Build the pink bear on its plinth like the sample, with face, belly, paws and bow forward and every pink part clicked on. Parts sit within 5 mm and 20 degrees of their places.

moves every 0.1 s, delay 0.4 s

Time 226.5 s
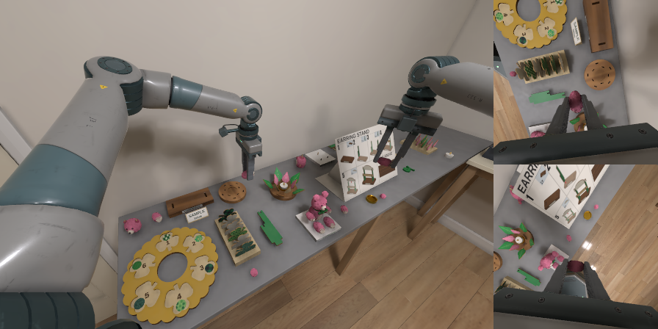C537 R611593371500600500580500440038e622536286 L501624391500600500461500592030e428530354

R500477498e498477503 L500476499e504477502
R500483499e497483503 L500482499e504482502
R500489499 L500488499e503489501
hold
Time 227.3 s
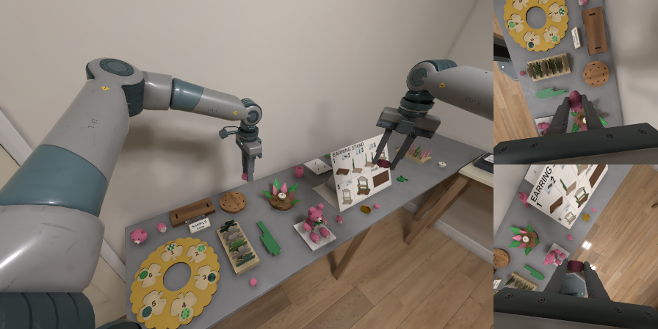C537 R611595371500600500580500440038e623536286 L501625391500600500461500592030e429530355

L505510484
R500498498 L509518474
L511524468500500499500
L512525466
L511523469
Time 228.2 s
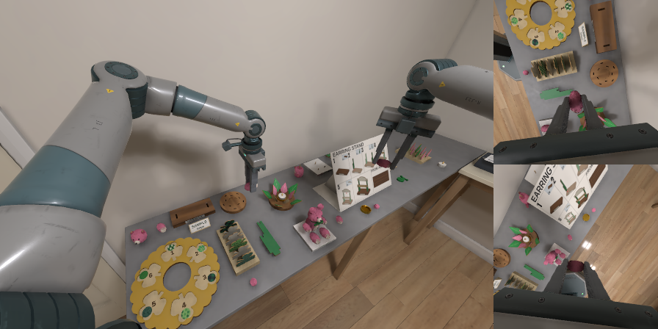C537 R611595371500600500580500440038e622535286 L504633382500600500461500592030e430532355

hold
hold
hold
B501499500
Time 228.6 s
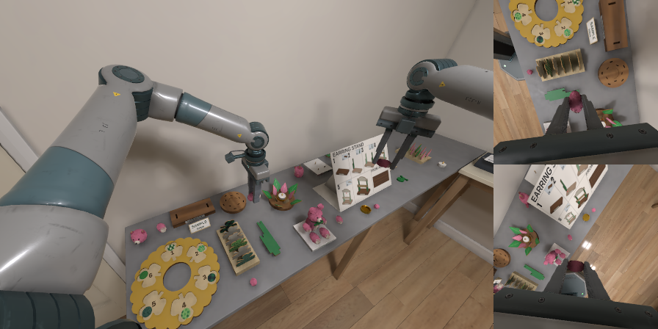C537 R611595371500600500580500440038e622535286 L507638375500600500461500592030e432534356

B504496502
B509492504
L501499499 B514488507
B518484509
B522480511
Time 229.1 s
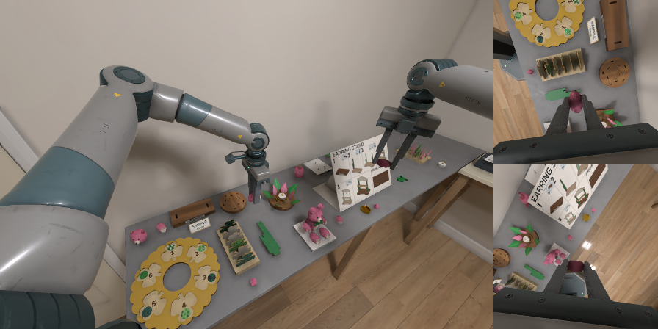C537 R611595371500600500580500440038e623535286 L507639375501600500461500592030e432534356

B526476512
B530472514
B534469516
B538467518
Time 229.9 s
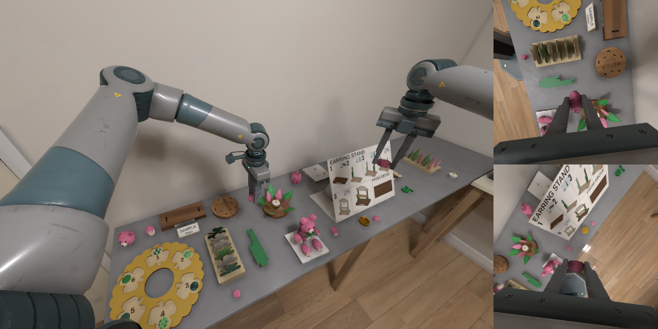C537 R611595372500600500580500440038e623535287 L507639375501600500461500592030e433534357

B550456523
B550455524
B551454525
B552454525
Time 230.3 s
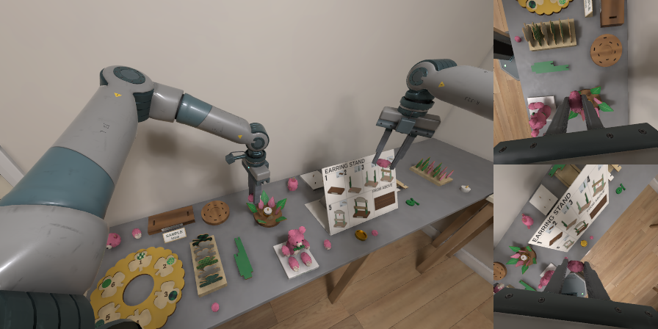C537 R611595371500600500580500440038e622535287 L507639375500600500461500592030e432534356

B552454524
B551455524
B550455524
B549456523
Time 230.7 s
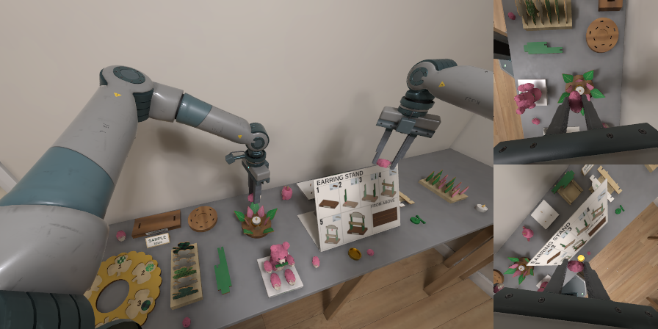C537 R611595371500600500580500440038e622535287 L507639375500600500461500592030e432534356

B548458522
B546460522
B543462521
B540465519
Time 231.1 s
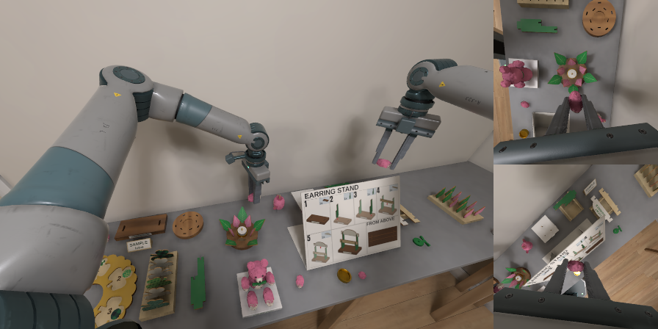C537 R611595371499600500580500440038e622535286 L507639375500600500461500592030e432534356

B537467517
B533470516
B529473515
B526477512
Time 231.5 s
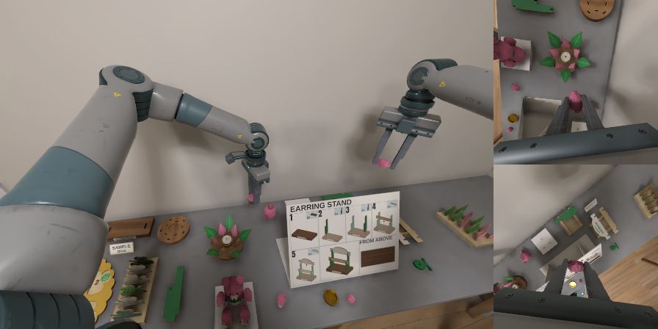C537 R611595371499600500580500440038e622535286 L507639375500600500461500592030e431534356

B522481510
B517485508
B512488506
B508492504
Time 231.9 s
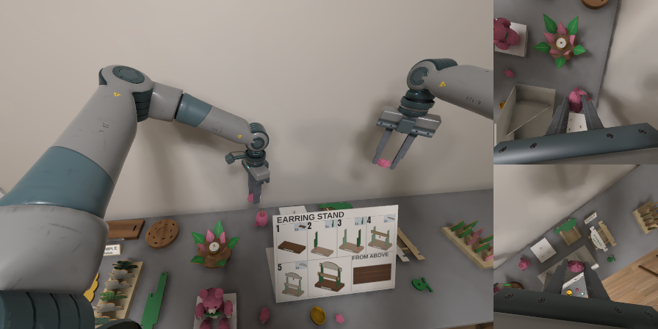C537 R611595371499600500580500440038e622535286 L507639375500600500461500592030e431534356

L499498498501500500500
hold
hold
hold
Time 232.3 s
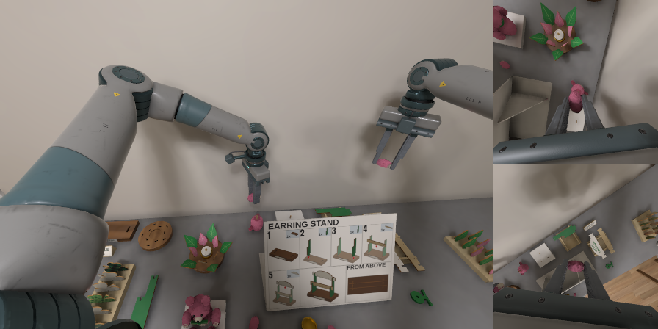C538 R611595371499600500580500440038e622535286 L507639374500600500461500592030e431533356

hold
hold
hold
hold
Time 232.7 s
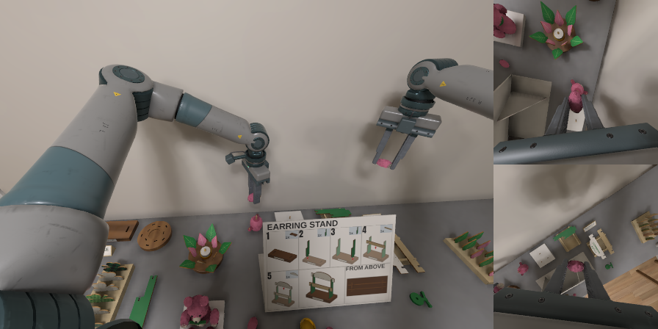C537 R611595371500600500580500440038e623535286 L507638375500600500461500592030e432533356

hold
hold
hold
hold
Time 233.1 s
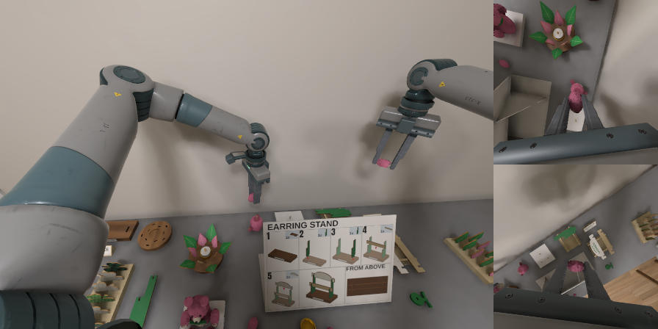C537 R611595371500600500580500440038e622535286 L507639375500600500461500592030e432533356

L507502499500508500500
L516505498500517500500
L529509498500530500500
L539512498501541500500
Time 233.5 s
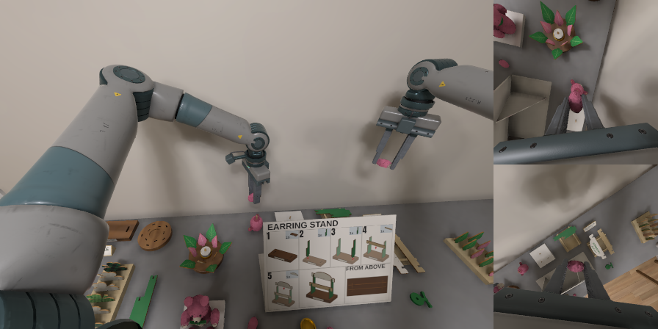C537 R611595371500600500580500440038e622535286 L507638375500600500461500592030e432533356

L547516498501550500500
L551517498501554500500e550522504
L552518498500557500500
L553517497500557500500
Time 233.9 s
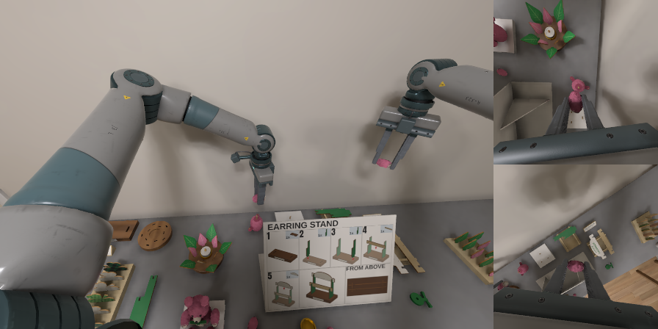C537 R611595371500600500580500440038e623535286 L513641375500600500483500598030e437536357

L553517497500558500500
L552517498501557499500
L549518498501554499500
L544519498501549500500
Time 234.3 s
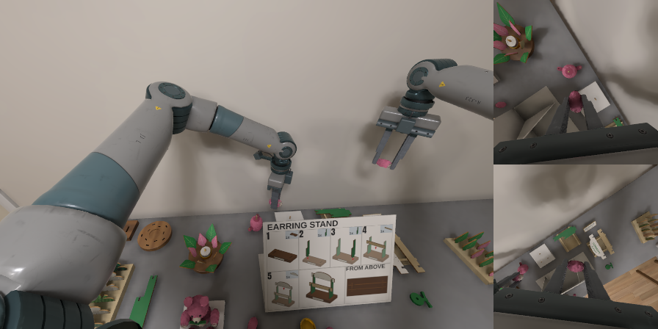C537 R611595371500600500580500440038e622535286 L530647374500600500544500590030e452543359

L537526498500541500500
L529534498500532500500e538533489
L518541499500520499500e526533490
L509542499501511499500
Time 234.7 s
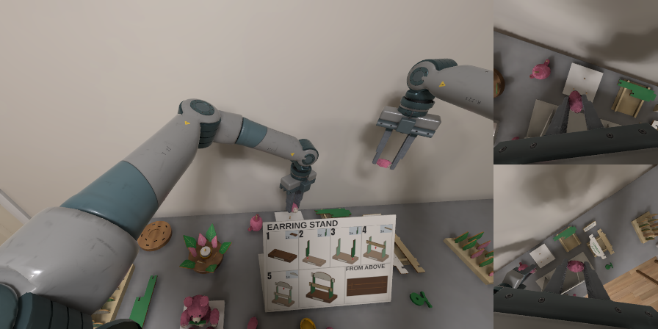C537 R611595371500600500580500440038e622535286 L548653374500600500590500544030e468552357

L502535499
L500527499
L499515499
L499507499
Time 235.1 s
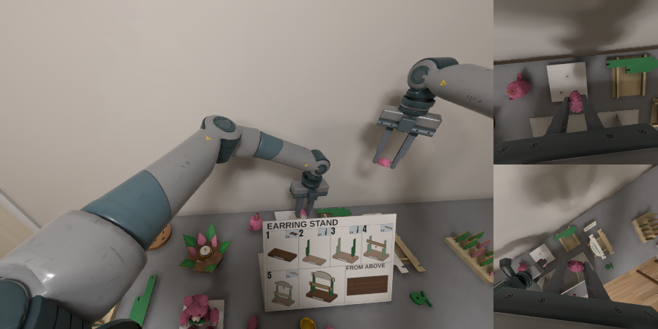C537 R611594371499600500580500440038e622535286 L557665374500600499599500510030e480562354

hold
hold
L499499499
hold
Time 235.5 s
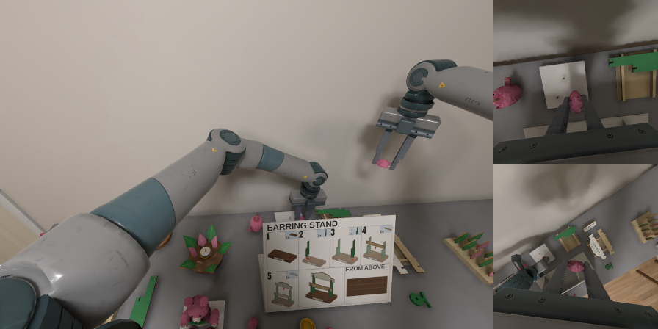C537 R611595371500600500580500440038e622535286 L558675374500600500600500508030e483570353

hold
hold
hold
L498499499
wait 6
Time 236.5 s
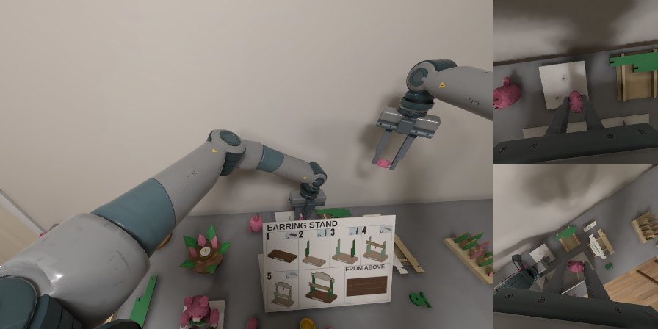C537 R611595371499600500580500440038e622535286 L558675374500600500600500508030e483570353

hold
L499506499500501500500
L499513499
L498516499500501500500
L498514500
L499511500
L499510499
L499510499
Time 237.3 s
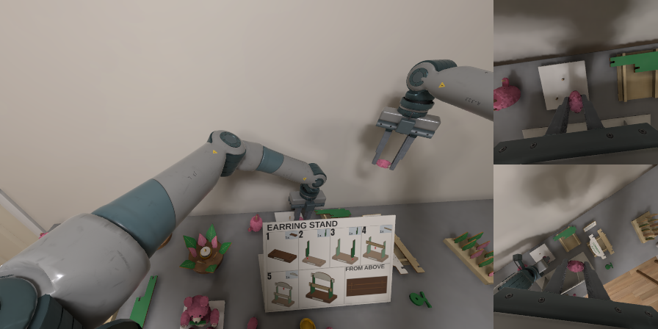C537 R611595371500600500580500440038e622535286 L558677374500600500600500507030e484572352

L499509499
hold
hold
hold
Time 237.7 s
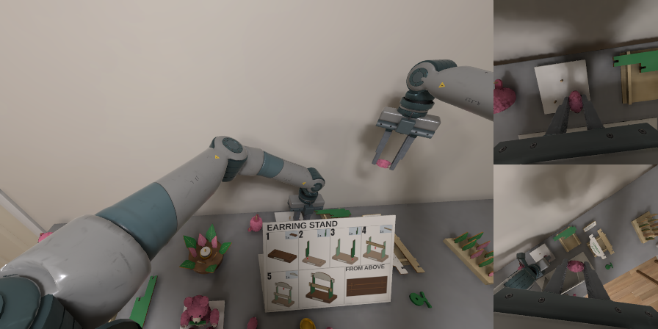C537 R611595371499600500580500440038e622535286 L557682374500600500600500507030e484575351

hold
hold
L499504499
L499509499
L499513499
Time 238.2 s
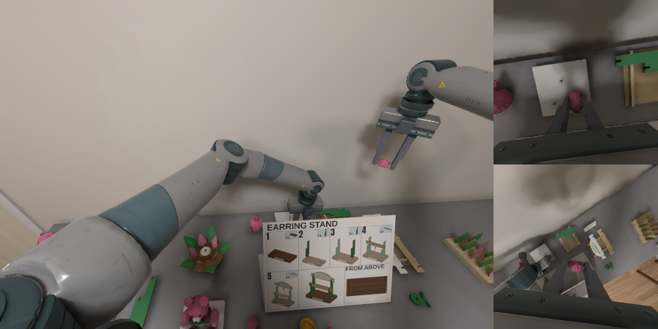C537 R611595371499600500580500440038e622535286 L557684374500600500600500507030e485577351

L499516499
L499517499
hold
L499511499
L499506499
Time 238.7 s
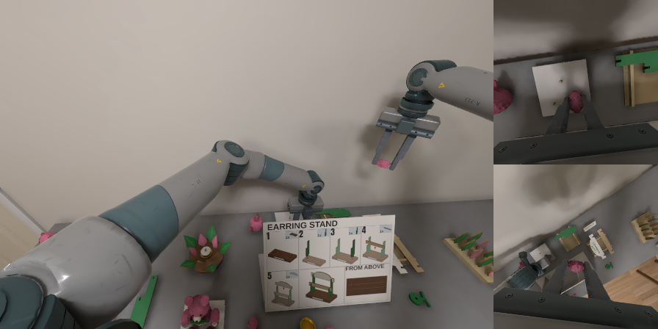C537 R611595372500600500580500440038e623536287 L558684375500600500600500507030e486577352

L499501499
L499498499
L499497499
hold
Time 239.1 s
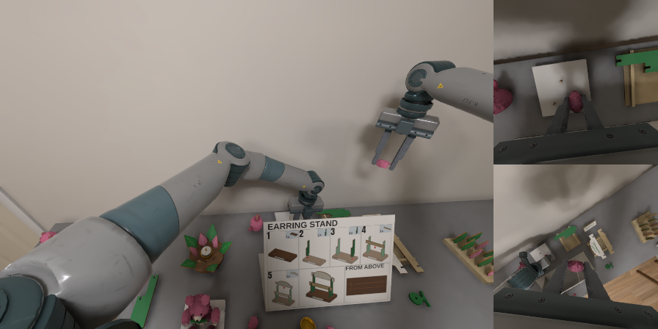C537 R612595372500600500580500440038e622536288 L558685375500600500600500507030e487578352

hold
hold
hold
L499496499500500500511
